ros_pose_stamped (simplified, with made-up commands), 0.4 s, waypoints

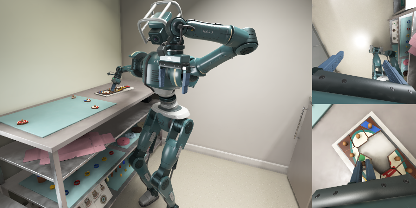R 24 -698 898, 42 -7 -90, -19 -98 -1, 11. L 318 375 1180, 0 0 -100, 0 -100 0, 110. Base. Camera 801 833 1335, -62 -71 -32, -76 65 3
right_pose: {position: {x: 0.0242, y: -0.6980, z: 0.8975}, orientation: {x: 0.971, y: -0.092, z: 0.218, w: 0.016}}
right_gripper: {position: 0.0111}
left_pose: {position: {x: 0.3180, y: 0.3753, z: 1.1795}, orientation: {x: 1.000, y: 0.001, z: 0.001, w: 0.000}}
left_gripper: {position: 0.1100}
base: {forward: 0.0000, left: 0.0000, turn_left: 0.000}

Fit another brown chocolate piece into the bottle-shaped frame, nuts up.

right_pose: {position: {x: 0.0247, y: -0.6992, z: 0.9033}, orientation: {x: 0.971, y: -0.096, z: 0.217, w: 0.014}}
right_gripper: {position: 0.0097}
left_pose: {position: {x: 0.3181, y: 0.3751, z: 1.1796}, orientation: {x: 1.000, y: 0.001, z: 0.001, w: 0.000}}
base: {forward: 0.0008, left: 0.0004, turn_left: 0.000}
